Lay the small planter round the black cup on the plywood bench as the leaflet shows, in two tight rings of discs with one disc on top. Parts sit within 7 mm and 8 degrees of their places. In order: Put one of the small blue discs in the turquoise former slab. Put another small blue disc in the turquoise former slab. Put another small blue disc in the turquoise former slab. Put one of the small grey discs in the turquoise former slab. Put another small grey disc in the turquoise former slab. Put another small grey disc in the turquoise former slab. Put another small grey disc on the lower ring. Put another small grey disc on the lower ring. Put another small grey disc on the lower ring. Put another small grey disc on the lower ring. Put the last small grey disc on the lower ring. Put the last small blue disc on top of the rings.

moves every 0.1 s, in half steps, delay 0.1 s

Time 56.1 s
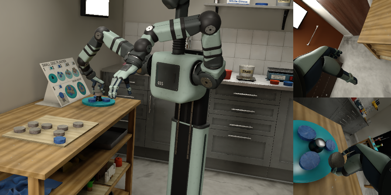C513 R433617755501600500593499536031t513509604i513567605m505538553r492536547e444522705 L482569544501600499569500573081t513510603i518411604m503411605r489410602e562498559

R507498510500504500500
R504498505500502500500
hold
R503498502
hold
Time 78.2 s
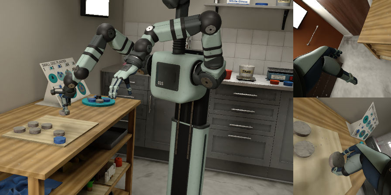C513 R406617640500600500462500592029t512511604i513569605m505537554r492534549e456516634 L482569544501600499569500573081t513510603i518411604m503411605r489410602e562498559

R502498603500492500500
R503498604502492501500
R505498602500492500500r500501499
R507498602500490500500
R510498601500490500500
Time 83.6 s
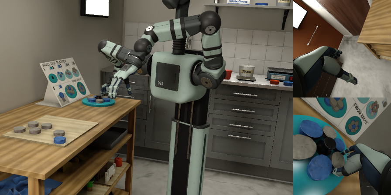C513 R441630783500600500425500566035t512507605i512572605m505538553r492536547e447541721 L482569544501600499569500573081t513510603i518411604m503411605r489410602e562499559

R503486500m500499505r500499504
R503474500t500498500i500501500m500500505r500498505
R499454494t501496500i500504500m500500505r500499505
R495440486m500500505r500500504
R482450460500502500500r500500503
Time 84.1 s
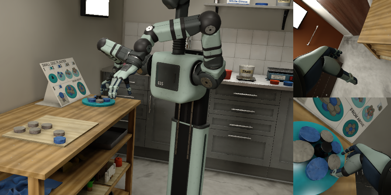C513 R440622782500600500425500566042t512502605i512576605m505537559r492534553e446538719 L482569544501600499569500573081t513510603i518411604m503411605r489410602e562499559

R471470432500506500500r500500502
R462484413498508499500m500500501
R461494405498508499500
R460500402500506500500
R460502402500506500500
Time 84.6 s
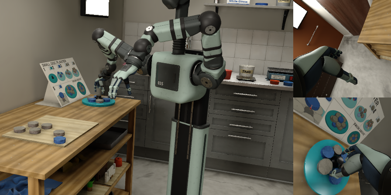C513 R431617760500600500429500570044t513501605i512578605m505537562r492534555e441524701 L482569544501600499569500573081t513510603i518411604m503411605r489410602e562499559

R461504400500508500500
R463504401500508500500
R463502401501508498500
R463502401500508500500
R463502401500508500500
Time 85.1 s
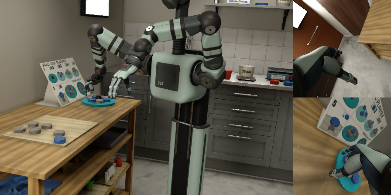C513 R419618732500600500434500575044t513501605i512578605m505537562r492534555e439519673 L482569544501600499569500573081t513510603i518411604m503411605r489410602e562499559

R465502402500508500500
R465502402500508500500
R464502400500508500500
R464502400500508500500
R466502401502508501500
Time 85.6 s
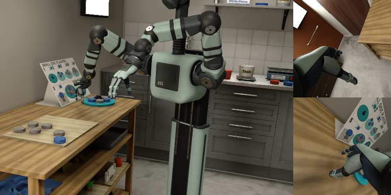C513 R408620701500600500440500580044t513501605i512578605m505537562r492534555e448520641 L482569544501600499569500573081t513510603i518411604m503411605r489410602e562498559

R469502400500508503500
R468502398499508502500
R468502398500508500500
R470502399500508500500
R471504397500506500500e524520463
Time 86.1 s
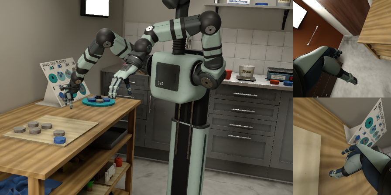C513 R400621675500600501446500584044t513501605i512578605m505537562r492534555e457522629 L482569544501600499569500573081t513510603i518411604m503411605r489410602e562498559

R471504397500506500500e519524467
R472504396499508502500
R472504396499508502500
R475504398500508500500
R476502401500506500500
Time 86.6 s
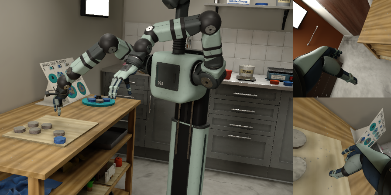C513 R392623646500600501453499588044t513501605i512578605m505537562r492534555e461528621 L482569544501600499569500573081t513510603i518411604m503411605r489410602e562498559

R479502413500506500500
R485502429
R491502454497502500500
R496500475497502500500
R499498492
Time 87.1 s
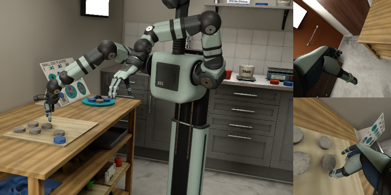C513 R388624626500600500457500590044t513501605i512578605m505537562r492534555e460535619 L482569543501600499569500573081t513510603i518411604m503411605r489410602e562498559

R500498497
hold
hold
hold
hold
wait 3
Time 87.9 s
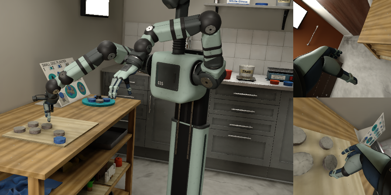C513 R388624625500600500457500590044t513501605i512578605m505537562r492534555e460536619 L482569544501600499569500573081t513510603i518411604m503411605r489410602e562498559

R498514499502500501500
R495528496
R496534495
R500534497t500501500i500498500
R502524501t500505500i500495500
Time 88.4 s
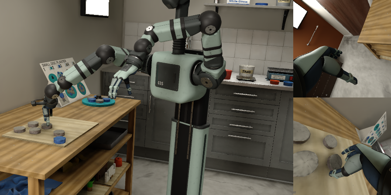C513 R387630624500600501457499590044t513501605i512578605m505537562r492534555e458540619 L482569543501600499569500573081t513510603i518411604m503411605r489410602e562498559

R502512501t500508500i500492500
Rt500510500i500490500
Rt500510500i500489500
Rt499500500i500499500
Rt500504500i501494500m500500499
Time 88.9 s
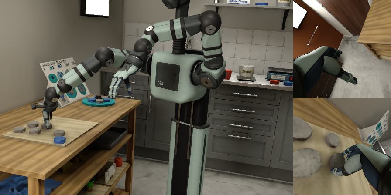C513 R386633624500600500457499590032t513508605i512569605m505537562r492534555e457543619 L482569544501600499569500573081t513510603i518411604m503411605r489410602e562498559

Rt501511499i502487499m500500497r500500498
Rt502516498i502483497
Rt501516498m500500497r500500497
R502488501t501519498i501482497m500500497
R503472502r500500498
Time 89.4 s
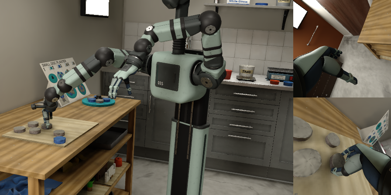C513 R386633624500600500457500590031t513508605i513567605m505537559r492534552e457543619 L482569544501600499569500573081t513510603i518411604m503411605r489410602e562498559

R506452512498502499500t501519497m500500497r500500498
R510438527r500500498
R518442553500504500500
R523454576500506500500m500500498r500500498e517452507
R528470594500506500500
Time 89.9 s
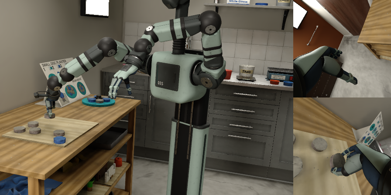C513 R389619635500600500460500591031t513509604i512568605m505537555r492534550e461529621 L482569544501600499569500573081t513510603i518411604m503411605r489410602e562498559

R530486601500508500500
R531494604500508500500m500501499r500501499
R531498604500508500500
R531498604501508498500
R531498604501508498500
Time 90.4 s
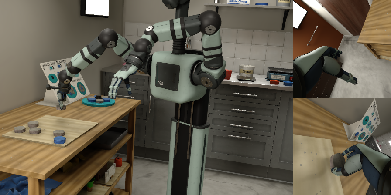C513 R396617661500600500466500594031t513509604i512568605m505538553r492535548e460522625 L482569544501600499569500573081t513510603i518411604m503411605r489410602e562498559

R530498601500508500500t501518498r500501499
R532500602500508500500e476498527
R531500604500506500500
R531498604502508501500
R532498602502508501500
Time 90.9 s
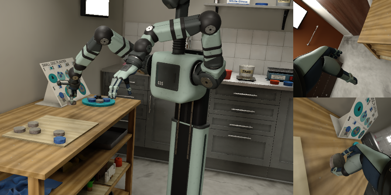C513 R403617690500600500472500596031t513509605i512568605m505538553r492536547e454520634 L482569544501600499569500573081t513510603i518411604m503411605r489410602e562498559

R532498602500508500500
R530498601500508500500
R530498601500508500500
R532498602500508500500
R532498602500508500500
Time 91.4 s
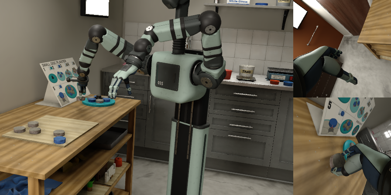C513 R411617718500600500480500598031t513509605i512568605m505538553r492536547e444519649 L482569544501600499569500573081t513510603i518411604m503411605r489410602e562498559

R530498601500506500500
R530500601500506500500e477516570
R530500601502508501500
R528498597502508501500
R526498583500506500500
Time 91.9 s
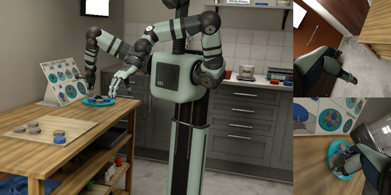C513 R418617747500600500487500599031t513509605i512568605m505538553r492536547e438522670 L482569544501600499569500573081t513510603i518411604m503411605r489410602e562498559

R522498568500506500500
R514496545
R510496524
R506496512
R504498505
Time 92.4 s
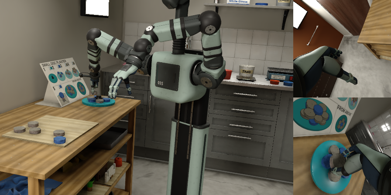C513 R422617761500600500490500599031t513509605i512568605m505538553r492536547e436524683 L482569544501600499569500573081t513510603i518411604m503411605r489410602e562498559

hold
hold
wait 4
R504496498
hold
R503498500
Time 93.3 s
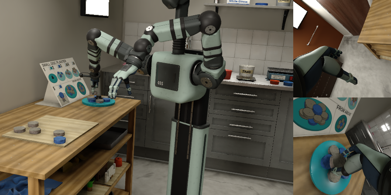C513 R422617761500600500490500599031t513509605i512568605m505538553r492536547e436524683 L482569544501600499569500573081t513510603i518411604m503411605r489410602e562498559

hold
R502502501
R499514504
R494528508499502502500
R497534508
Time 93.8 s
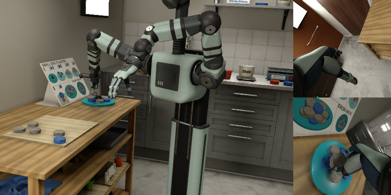C513 R421620762500600500490500600031t513509605i512568605m505538553r492536547e436526684 L482569544501600499569500573081t513510603i518411604m503411605r489410602e562498559

R504530505
R508518506t500518497
R508506506t500514498i502486498
R508502503t500505500i501495500
R506500502t501500500i500501500
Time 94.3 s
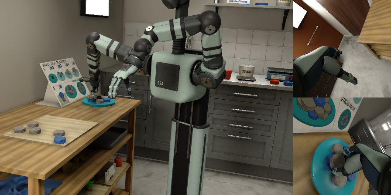C513 R422626764500600500491500600031t513509604i513568605m505538553r492536547e435530688 L482569544501600499569500573081t513510603i518411604m503411605r489410602e562498559

Rt500499500
R503500502i499501500
Rt500499500
Rt500498500i500503500
Rt500496500i500504500
R503496500i500503500
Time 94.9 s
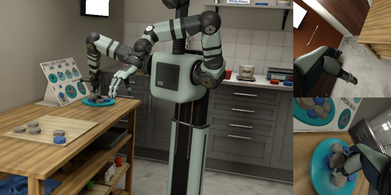C513 R422626764500600500491500600035t513506604i512570605m505538553r492536547e435530688 L482569544501600499569500573081t513510603i518411604m503411605r489410602e562498559

R503486500t500499500i500502500m500499503r500499503
R501474496t500499500i501502500m500500505r500499504
R496462485501498498500t500497500i501505500m500500505r500499504
R490458466501496498500m500500505r500499505
R479468440500494500500i500503500m500499504r500499504
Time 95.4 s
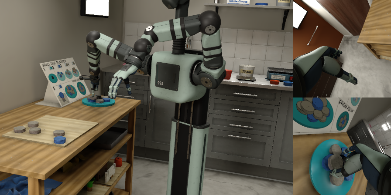C513 R421621763500600500490500600041t513502604i513575605m505537557r492535551e436527685 L482569544501600499569500573081t513510603i518411604m503411605r489410602e562498559

R470482419500492500500m500499503
R464492407500492500500m500500502r500500502
R465500402500492500500
R465502402500492500500e511500424
R463502404500492500500e514502423
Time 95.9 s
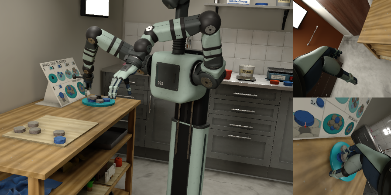C513 R413617740500600500483500599045t513500604i513578605m505537562r492534555e438521667 L482569544501600499569500573081t513510603i518411604m503411605r489410602e562498559

R463504401500490500500
R463504401499490502500
R462504403499492502500
R462504403500492500500
R461504400500490500500
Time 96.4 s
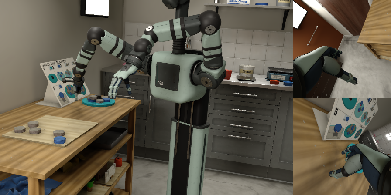C513 R402619712500600500475500597045t513500604i513578605m505537562r492534556e443522649 L482569544501600499569500573081t513510603i518411604m503411605r489410602e562498559

R463504401500490500500
R462502403500492500500
R462504403500492500500e518518459
R462504403499490502500e517522460
R462504403499490502500
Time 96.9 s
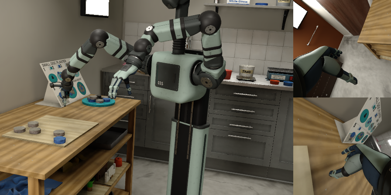C513 R391620684500600500467500594045t513500604i513578605m505537562r492534556e449525636 L482569544501600499569500573081t513510603i518411604m503411605r489410602e562498559

R463502401500492500500
R463504401500492500500
R460504402500490500500
R460504402499490502500
R462504403499492502500
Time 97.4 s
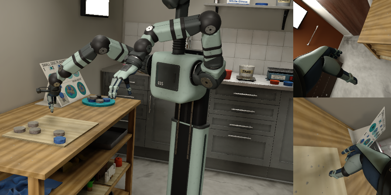C513 R381622656501600500458500591045t513500604i513578605m505537562r492534556e451531629 L482569544501600499569500573081t513510603i518411604m503411605r489410602e562498559

R465504405500492500500
R470504419500492500500
R474502434499494502500
R483500458499496502500
R494500478
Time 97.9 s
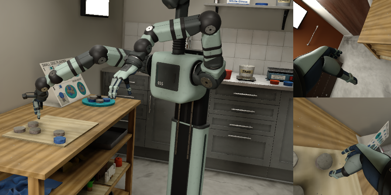C513 R371624632500600500452500588045t513500604i513578605m505537562r492534556e449543627 L482569544501600499569500573081t513510603i518411604m503411605r489410602e562498559

R498498489
R501498496
hold
R503498500500498500500
hold
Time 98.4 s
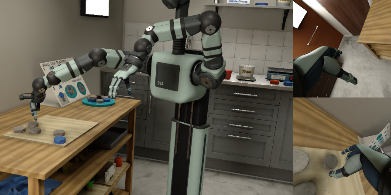C513 R370624629500600500451500587045t513500604i513578605m505537562r492534556e449545627 L482569544501600499569500573081t513510603i518411604m503411605r489410602e562498559

hold
R502498501
hold
R502500501
R498512499
R494526498
R494532501
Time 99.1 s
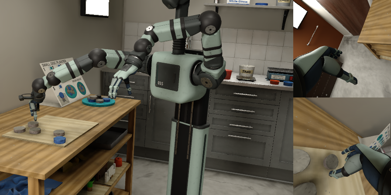C513 R369625628500600500451500587045t513500604i513578605m505537562r492534556e448547627 L482569544501600499569500573081t513510603i518411604m503411605r489410602e562498559

R497532500t500502500i500499500
R502524501t500505500i500495500
R503512502t500508500i500492500
R503502500t500510500i500490500
Rt500510500i500489500
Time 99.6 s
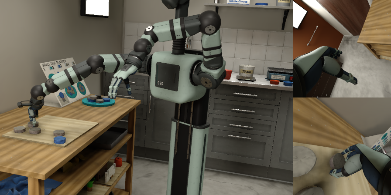C513 R368633628500600500451500587038t513505604i513574605m505537562r492534556e446554629 L482569544501600499569500573081t513510603i518411604m503411605r489410602e562498559

R503498502t500499500i500499500
R503498502t500504500i500494500m500500499r500500499
Rt500512499i501488499m500500497r500500497
Rt501517498i502484498
Rm500500497
R505498504t501519497i501482497m500500497r500500498
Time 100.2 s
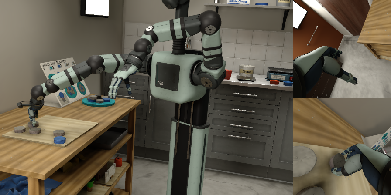C513 R368633628500600500451500587031t513509605i513568606m505537559r492534553e446554629 L482569544501600499569500573081t513510603i518411604m503411605r489410602e562498559

Rr500500498
Rm500500497r500500498
Rr500500498
hold
R504490501m500500498r500500498
R504480501
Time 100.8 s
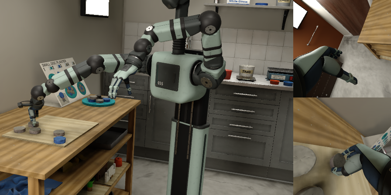C513 R368633628500600500451500587030t513510604i512568605m505537555r492534550e446554629 L482569544501600499569500573081t513510603i518411604m503411605r489410602e562498559

R505460506500502500500
R510442520500504500500m500501499r500501499
R518438540500508500500
R528448567500514500500
R532464588500518500500
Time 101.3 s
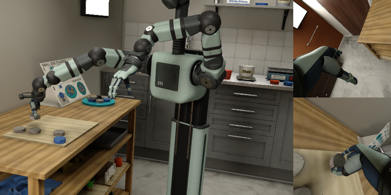C513 R370622633500600500454500589031t513510604i512568605m505538553r492535548e448543628 L482569544501600499569500573081t513510603i518411604m503411605r489410602e562498559

R537480599500520500500r500501499e505458511
R539492603500522500500
R539496603500522500500
R538498604500522500500
R538498604500522500500
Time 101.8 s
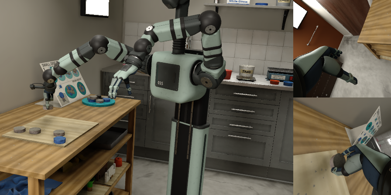C513 R379617660500600500472500596031t513510604i512568605m505538553r492536547e449529632 L482569544501600499569500573081t513510603i518411604m503411605r489410602e562498559

R539498603501522498500
R539498603501522498500
R537498601500520500500
R537498601500520500500t500518498e482496539
R539498600500522500500e482500539
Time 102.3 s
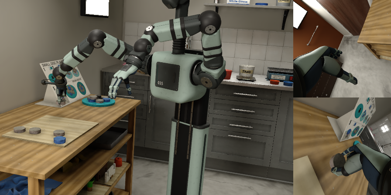C513 R388617689500600500492500600031t513510604i512568605m505538553r492536547e445524643 L482569544501600499569500573081t513510603i518411604m503411605r489410602e562498559

R539498603502522501500
R537498601502522501500
R537498601500522500500
R537498601500522500500
R539498603500520500500
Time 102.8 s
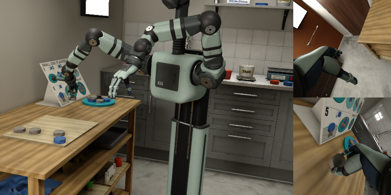C513 R397617717500600500513500599031t512510605i512568605m505538553r492536547e439524657 L482569544501600499569500573081t513510603i518411604m503411605r489410602e562498559

R537498601500520500500
R537498601500522500500
R537498601500522500500
R537498601502522501500
R537498601502522501500
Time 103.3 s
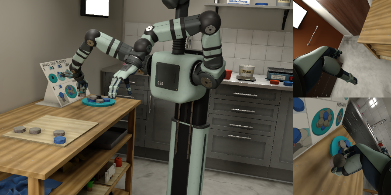C513 R408617749500600499535500594031t512510605i512568605m505538553r492536547e435527681 L482569544501600499569500573081t513510603i518411604m503411605r489410602e562498559

R537498601500520500500
R534498592500518500500
R531498577500516500500
R523498556502512501500
R514498532502508501500
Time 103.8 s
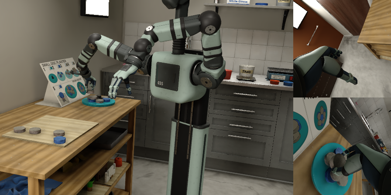C513 R416617773500600499550500586031t512510605i512568605m505538553r492536547e436532697 L482569544501600499569500573081t513510603i518411604m503411605r489410602e562498559

R508496516
R506496509
hold
R503498502
R502498501500502500500
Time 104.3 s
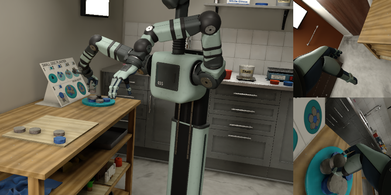C513 R417617778500600500553500585031t512510605i512568605m505538553r492536547e437534701 L482569544501600499569500573081t513510603i518411604m503411605r489410602e562498559

R503498500
R503498500500500500500
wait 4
R503498500
hold
hold
R502514504
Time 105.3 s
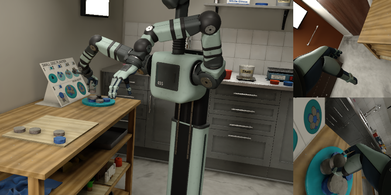C513 R417617778500600500554500584031t512510605i512568605m505538553r492536547e437534701 L482569544501600499569500573081t513510603i518411604m503411605r489410602e562498559

R504528508
R505532506
R506528499
R508516493
R509506491t500514498i502486498
